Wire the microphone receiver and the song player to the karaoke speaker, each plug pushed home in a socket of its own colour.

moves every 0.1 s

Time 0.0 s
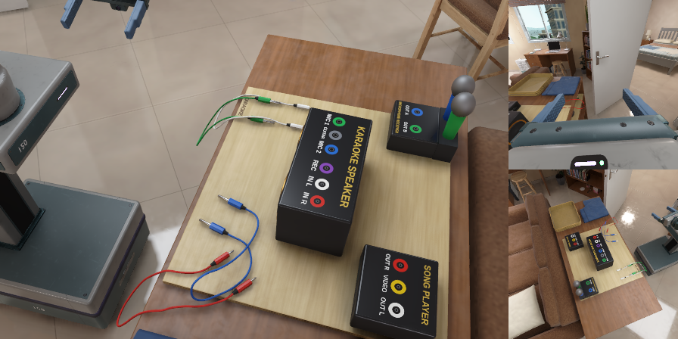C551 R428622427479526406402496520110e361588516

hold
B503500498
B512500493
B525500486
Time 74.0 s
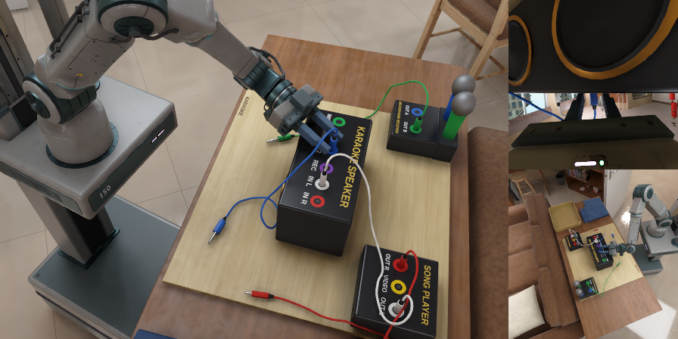C551 R540674405571531436567501574034e455591402

R500500500
hold
R498499501
R492493507e495495502
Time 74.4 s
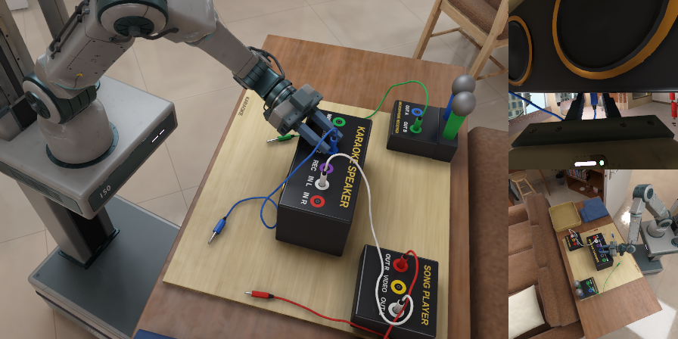C551 R540674405571531436567501574034e455590402

R485485514499499501500
R477475519498497506500
R474469521498494513500
R473470516497490521500
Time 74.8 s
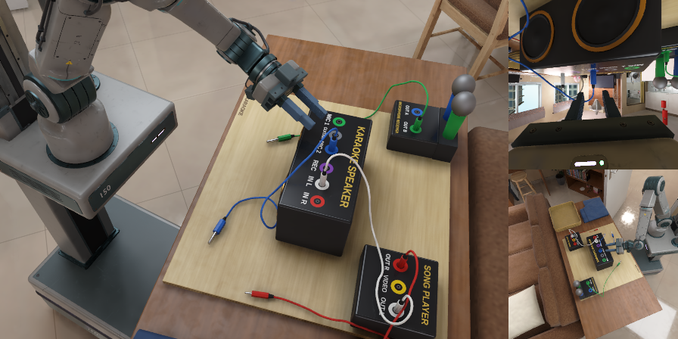C551 R530663413570538440561511579034e444580407

R474479508495486527500
R474495498495485529500
R474511490495485529500
R475521485495484530500
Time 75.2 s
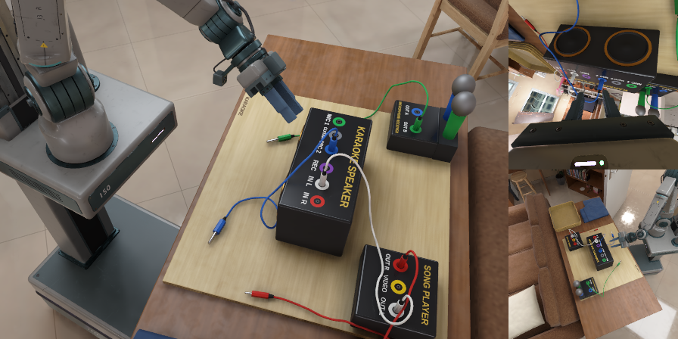C551 R519663411561562451532537587034e421569418

R477524483495484530500e488498497
R477524483495485530500e497502486
R476525482495485530500e504505479
R475524482495484531500e508507473
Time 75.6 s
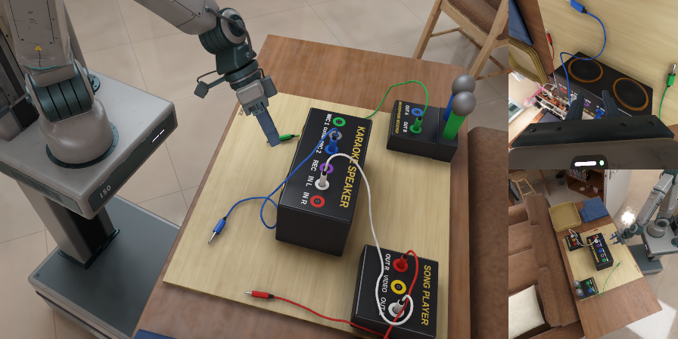C551 R509673404540581458493549587034e419569414

R475523482495484531500e513511468
R475523481494484530500e516514466
R475522481494484530500
R475521481495484530500
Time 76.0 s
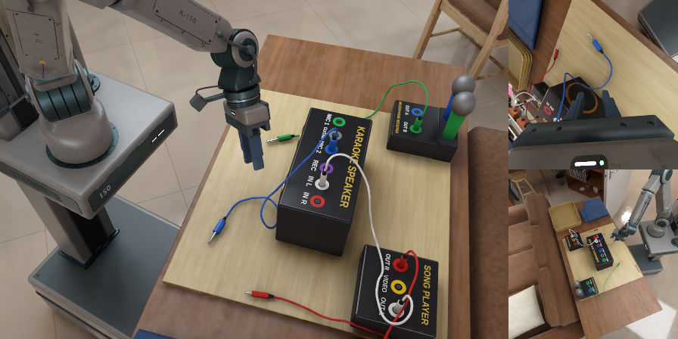C551 R498682397512590458453543577034e424575401

R476521481495485530500
R476521481494485529500
R477521481494484529500
R479522481495485528500
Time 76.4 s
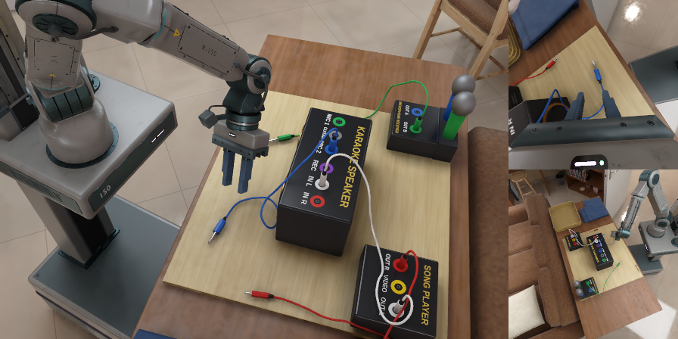C551 R488691388484586451423521560034e435583391

R482523481495487526500e530528481
R486523484496490521500
R489522487497493514500
R492519490498496507500
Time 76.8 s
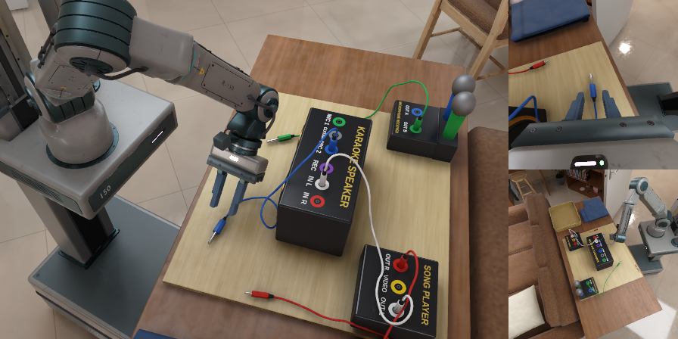C551 R483701382469577444413501549034e446593384

R495514492
R498508496
hold
R500500500
hold
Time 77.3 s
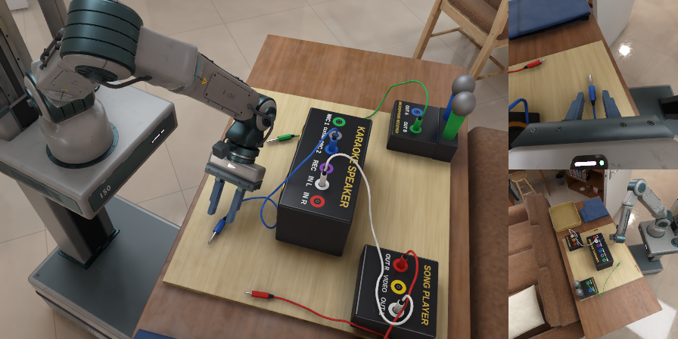C551 R482704381469576443412501548034e447596383

hold
hold
R499506495501496500500
R498512490501494500500
R498513491501495500500
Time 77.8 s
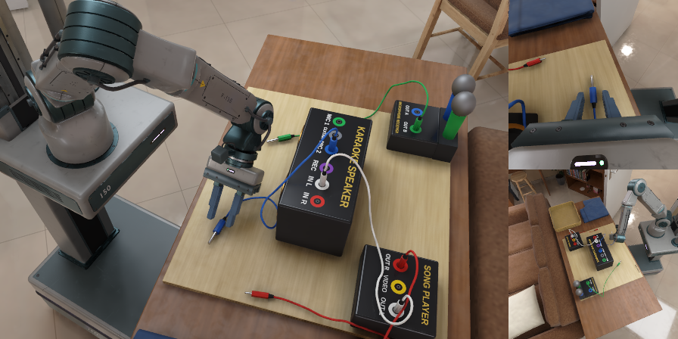C551 R481707378472577442410500544034e447596381

R499509497
R500505500
hold
hold
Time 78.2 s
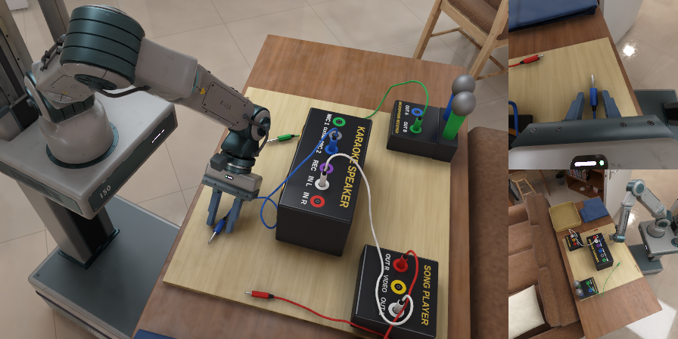C551 R481709378473577442409500542034e448598380

hold
R500499500500500500466
hold
R500500500
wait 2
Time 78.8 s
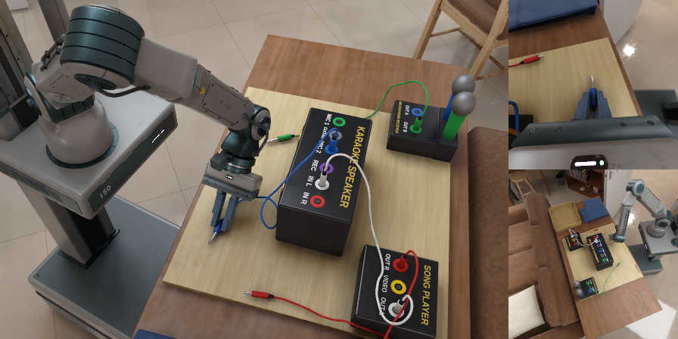C551 R481709378473577442409500542014e448598380

hold
R501488502e494494501
R503473504500501499500
R506459509502503497500
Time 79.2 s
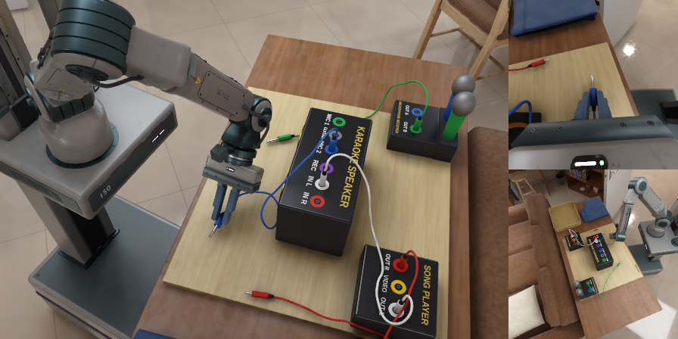C551 R482702379473578443410501543014e445594382

R510451515504505494500
R516448522506507490500e469471520
R520449526507509487500e471475519
R525452529508510485500e475479519
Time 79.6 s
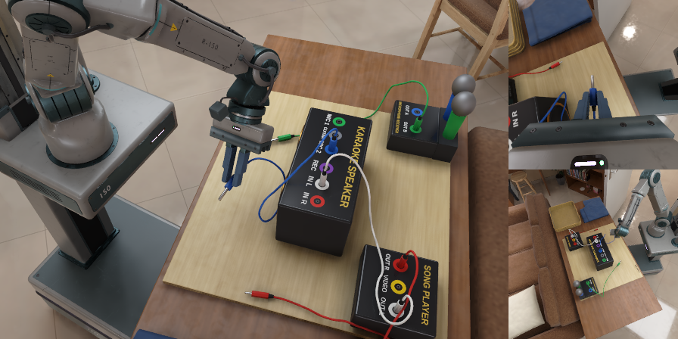C551 R489680388481586453416511553014e433582390

R528454531509510484500
R532458532510510484500
R535461533510510484500
R540465533509511484500
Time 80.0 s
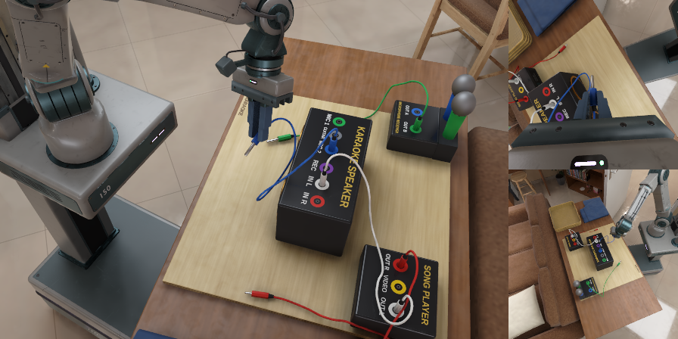C551 R504662402496594467429521567014e427576398

R544468533509511484500e510502504
R549472532510510484500e516506500
R552477530510510483500e520508500
R555482528509511483500e525510501
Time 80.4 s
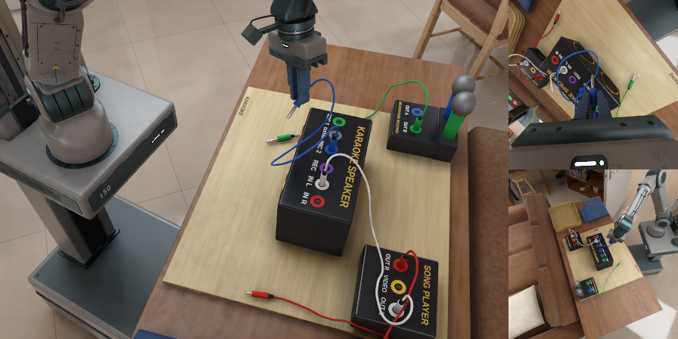C551 R525651415514597479446525581014e433578399

R558486526509511483500
R560491522509510483500
R562495519509510483500
R562500518510511483500
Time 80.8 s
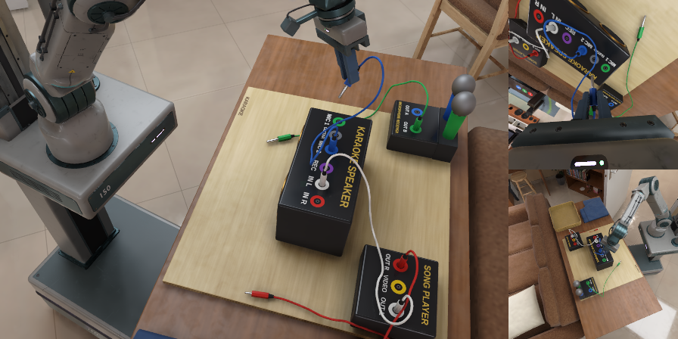C551 R550647424534593488466524591014e446584400

R562506518510511483500
R560512520509511483500e532522508
R557518523508510483500e532522511
R553523527509510482500e529520516
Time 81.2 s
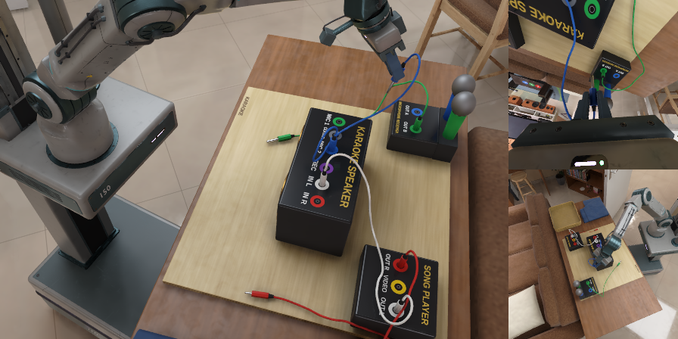C551 R575653433554584493486517598014e460593404

R548526530509511482500e527519521
R543531531509511483500
R540535531508509484500
R533538528507507487500
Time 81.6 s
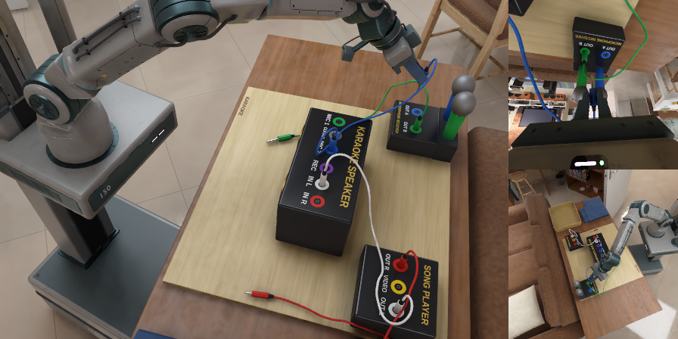C551 R593666446571570493504506600014e472602415

R525538524505506490500
R516535516503504493500
R509530509502502496500
R504523504501501498500
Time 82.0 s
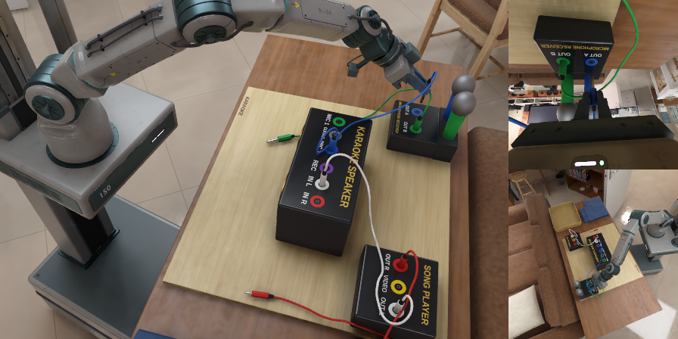C551 R599680452576564493509500600014e479609424

R502517501
R500511501
Re501503498
hold
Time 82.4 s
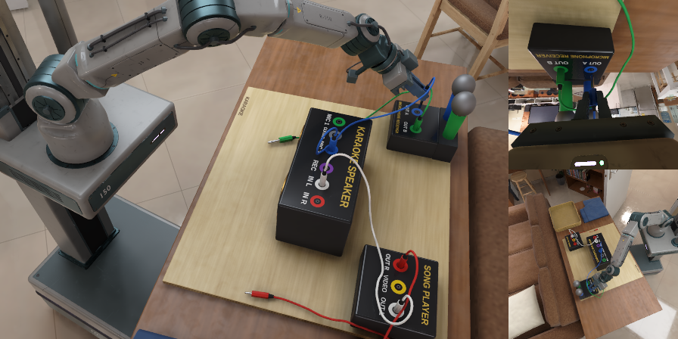C551 R600683453576564492510500600014e480612425

hold
hold
hold
hold
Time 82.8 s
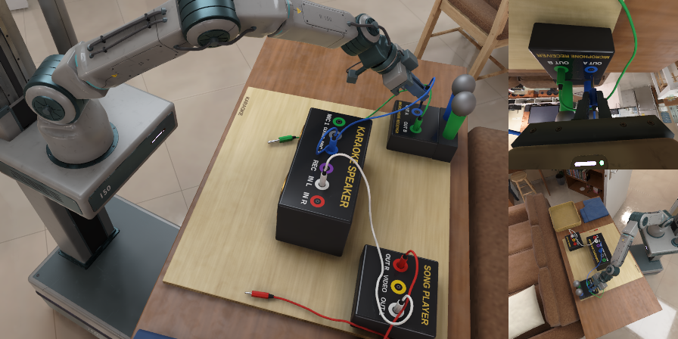C551 R600683453576564492510500600014e480612425

hold
hold
R499503499
R498506499
R498508500
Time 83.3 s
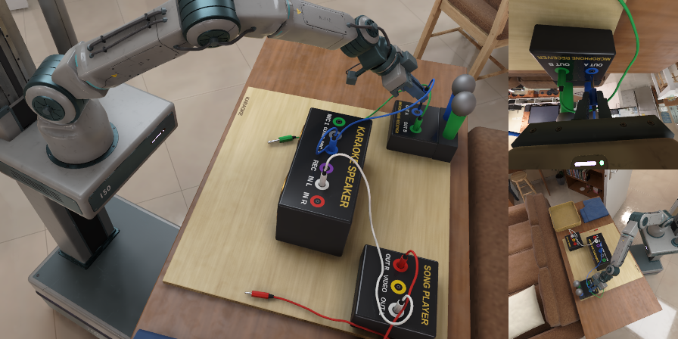C551 R599685452576564492510500600014e480612425

R499507501
R500507500
R500506499
hold
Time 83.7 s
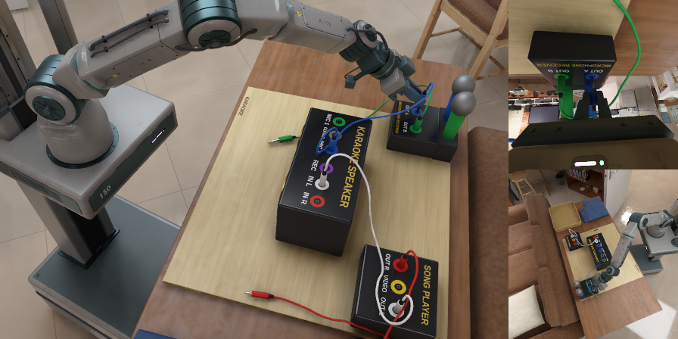C551 R599688453576564492510500600014e481613425

hold
R500500500
hold
R500501500
R499506500
R499511500
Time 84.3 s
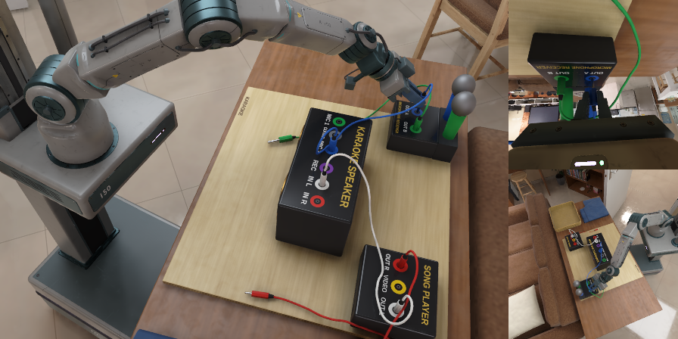C551 R599689453576564492510500600014e481613426

R500514500
R500518500
R500517500
R500520500
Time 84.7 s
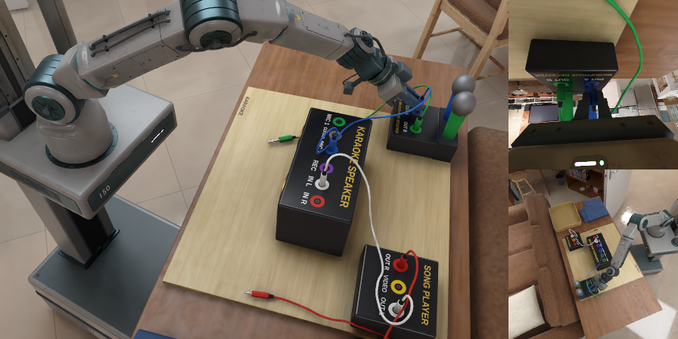C551 R599691453578562492510500600014e482614427

R500521500
R500515500
hold
hold
R500508500
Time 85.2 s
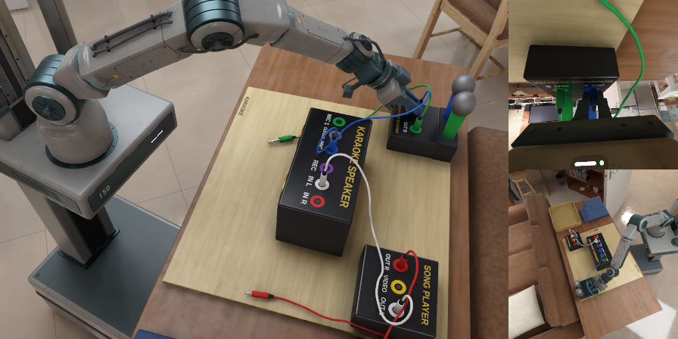C551 R599694453578563492510500600014e482616427

R500503499
R500500499
R500498499
hold
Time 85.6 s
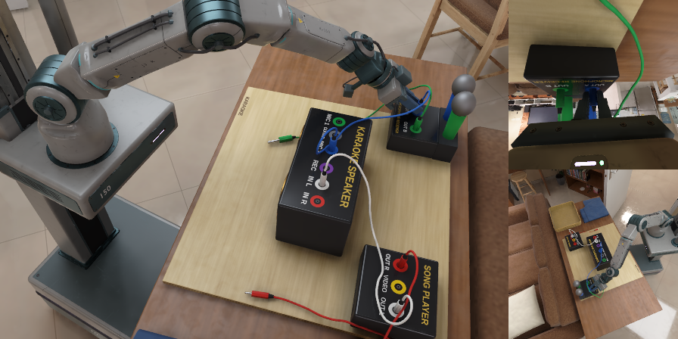C551 R599694453576564493509500600014e482615427

hold
R500498500
R500498500500501500520
hold
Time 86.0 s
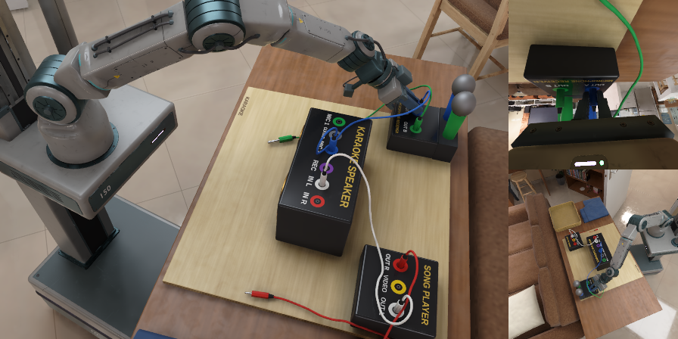C551 R599694453576564492510500600014e482615427

R500499500
hold
hold
hold
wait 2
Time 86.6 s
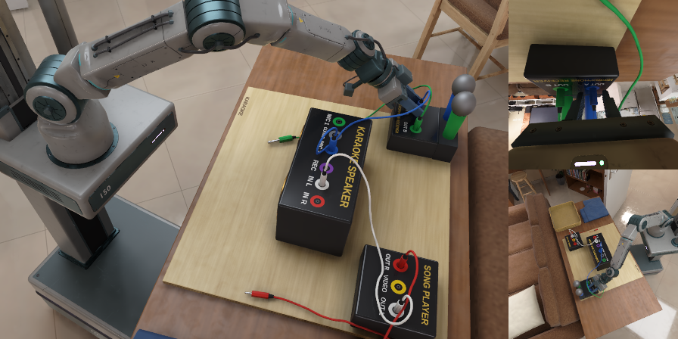C551 R599694453576564492510500599034e482615427

hold
R493490500500500500510
R484478501500499500500
R473467502498497505500e480469488
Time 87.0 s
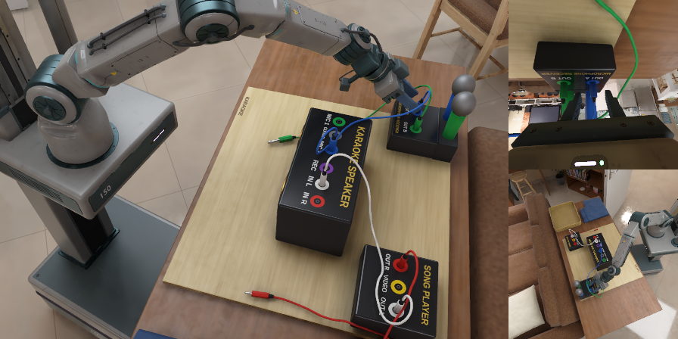C551 R595688453576565493509501600044e479611426

R465465501495495511500e478470482
R460471499492492519500e481478479
R455480499490489525500e487488479
R452490499489487529500
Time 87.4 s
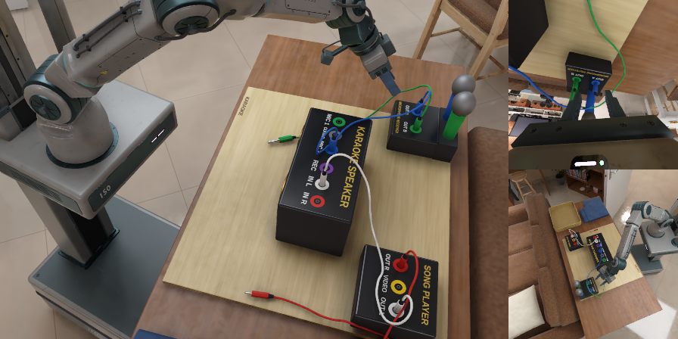C551 R578677453556583492495513599044e472601418

R450497497488486530500
R450503497488486530500
R450507496488487530500
R450511496488487530500
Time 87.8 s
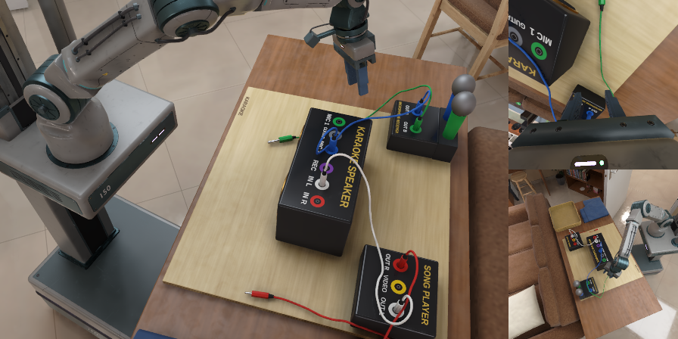C551 R557678451520597484468522592044e471601417

R450513496488487529500e510511505
R452516495488487529500
R454518494488487530500
R457522494488488530500
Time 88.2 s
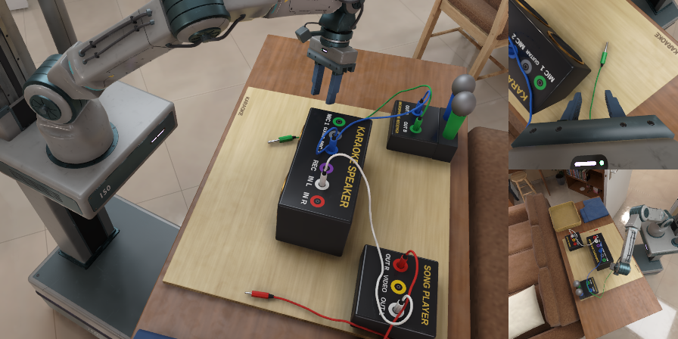C551 R537685449484593468443518580044e475606420

R461524493488488529500
R466527491489488528500
R471529491490489525500
R478528491492491519500
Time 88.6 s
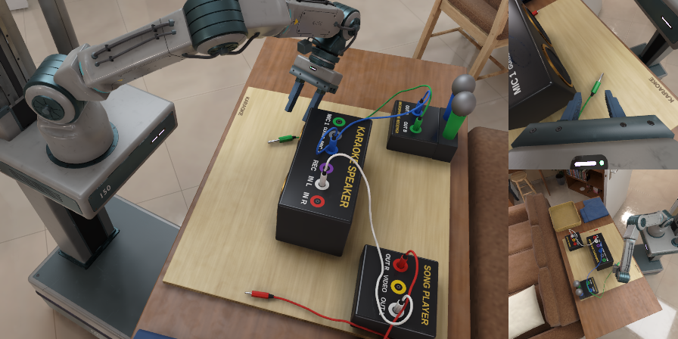C551 R524696446459576450426504568044e483616425

R484524491495494512500e508514510
R489519492497498506500e503506506
R493515494
R497509497
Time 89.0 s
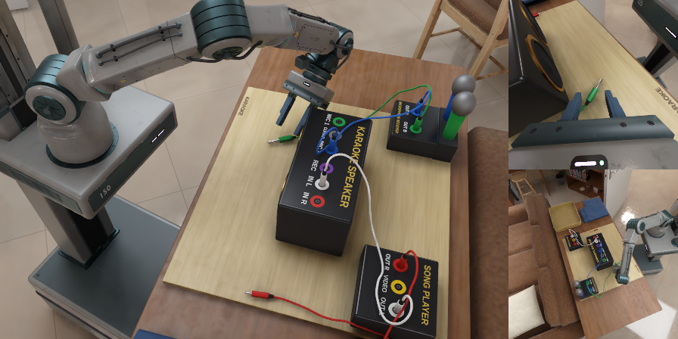C551 R519704443454571446424501565044e485620427

hold
hold
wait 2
R498506495500499501500
R497511491
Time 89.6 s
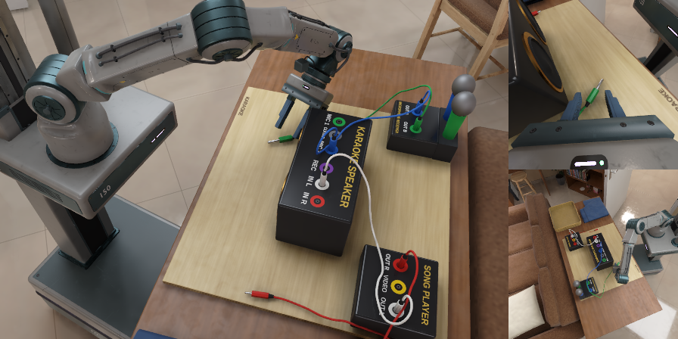C551 R519706442454571446424500564044e485621427

R497512492
R499508497
R500504500
hold
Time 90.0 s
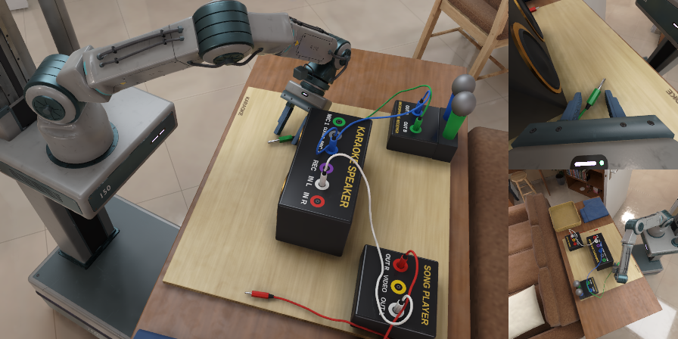C551 R519709441454571446424500564044e486622426

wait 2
R500500500500500500460
R500500500500500500460
R499500500500500500460
R499500500500500500492
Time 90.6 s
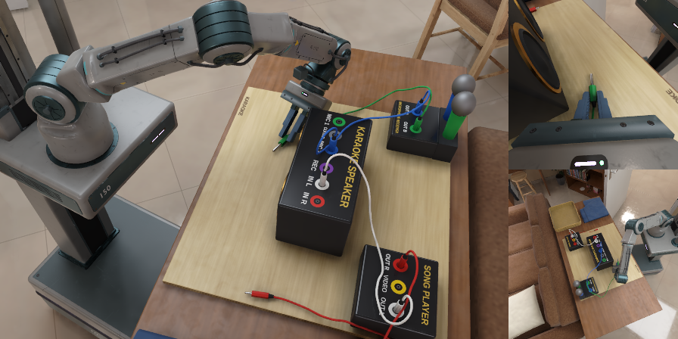C551 R518709441454570446424500564014e486622426

R500500499500500500493
R500500499500500500493
R500500500500500500493
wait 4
R501489501
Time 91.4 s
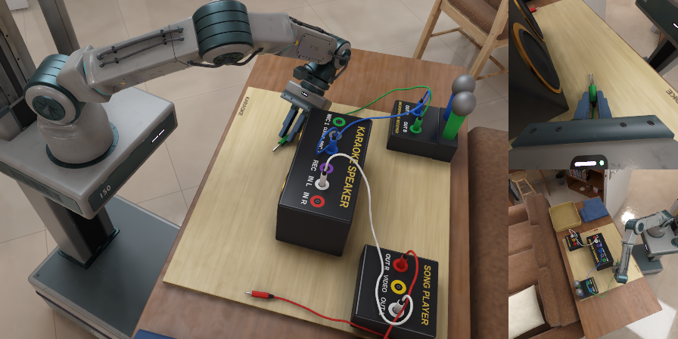C551 R518709441454570446424500564014e486622426

R504476502
R512463507
R520458513501501499500e495488520
R529461517502505493500
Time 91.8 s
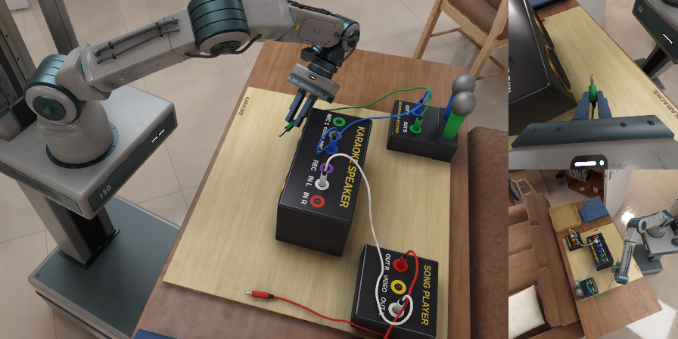C551 R523695443454571447424500565014e484617430

R533467518504509485500
R532475514505513479500
R528478510506515474500
R524479505507516472500
